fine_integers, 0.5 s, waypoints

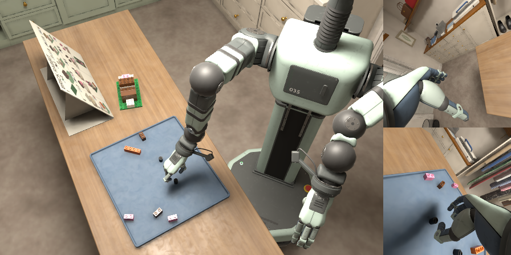R 427 -326 56, 0 0 -100, 90 -44 0, 20, tips 14 17 91, 13 64 92, 6 37 62, -8 34 55. L 571 93 390, 0 0 -100, -100 0 0, 81, tips 13 10 103, 18 -89 104, 3 -89 105, -11 -90 102. Base. Camera 996 -12 1280, -53 -23 -82, -41 91 0
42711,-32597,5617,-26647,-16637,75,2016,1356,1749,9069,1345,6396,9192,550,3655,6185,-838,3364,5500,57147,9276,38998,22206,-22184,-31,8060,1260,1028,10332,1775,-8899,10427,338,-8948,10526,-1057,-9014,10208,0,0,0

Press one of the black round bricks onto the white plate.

42773,-32553,4934,-26646,-16625,56,1606,1308,1698,9073,1471,5589,9182,550,3656,6197,-837,3364,5510,57113,9140,39032,22212,-22188,-15,8060,1259,1028,10332,1776,-8899,10427,338,-8948,10526,-1057,-9014,10208,57,34,-3
